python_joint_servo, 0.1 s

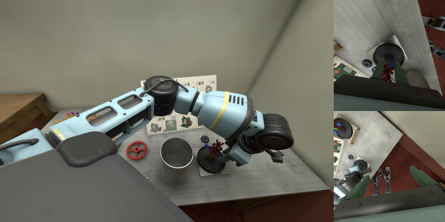R joints 138 37 -82 77 -76 115 -136, 535 -257 384, 0 0 -100, 0 -100 0, 110. L joints 115 2 -98 81 87 -96 -15, 484 -8 93, 3 25 -97, -100 8 -1, 28. Torso joints 425. Base. Head 36 41. Camera 172 50 522, 61 44 -66, 59 -81 0
right.servo_j([2.411, 0.644, -1.439, 1.336, -1.319, 2.005, -2.374])
right.gripper.move(0.110)
left.servo_j([1.999, 0.032, -1.705, 1.417, 1.512, -1.683, -0.263])
left.gripper.move(0.028)
torso.move(0.425)
base.move(0.000, 0.000, 0.000)
head.move(0.630, 0.717)

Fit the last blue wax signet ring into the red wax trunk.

right.servo_j([2.407, 0.646, -1.440, 1.338, -1.320, 2.003, -2.374])
left.servo_j([2.009, 0.022, -1.714, 1.409, 1.526, -1.676, -0.263])
torso.move(0.426)
